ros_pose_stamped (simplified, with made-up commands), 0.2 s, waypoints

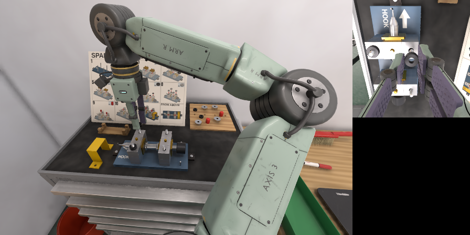R 560 148 1084, 0 0 -100, 100 0 0, 19. Base. Camera 242 6 1348, 79 5 -61, 7 -100 0
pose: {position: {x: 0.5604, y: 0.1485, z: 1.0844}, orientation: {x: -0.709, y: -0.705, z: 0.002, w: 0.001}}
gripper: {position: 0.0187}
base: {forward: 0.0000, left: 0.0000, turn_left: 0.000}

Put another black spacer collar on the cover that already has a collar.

pose: {position: {x: 0.5603, y: 0.1495, z: 1.0804}, orientation: {x: -0.708, y: -0.706, z: 0.002, w: 0.001}}
gripper: {position: 0.0102}
base: {forward: -0.0001, left: 0.0001, turn_left: 0.000}
